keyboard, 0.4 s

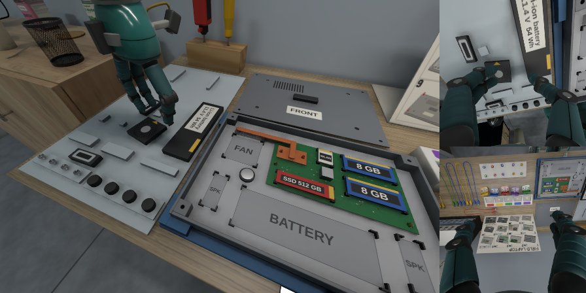R 468 -247 49, 0 100 0, -93 0 37, 126, tips 0 -75 146, 12 74 147, -12 74 147. L -116 175 244, 0 100 0, 74 0 -67, 52, tips 0 35 145, 12 -34 146, -12 -34 147. Base. Head 22 49. Camera 237, 0 75 66, 100 0 0

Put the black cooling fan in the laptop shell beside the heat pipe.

L> a32 f13 w8 q6
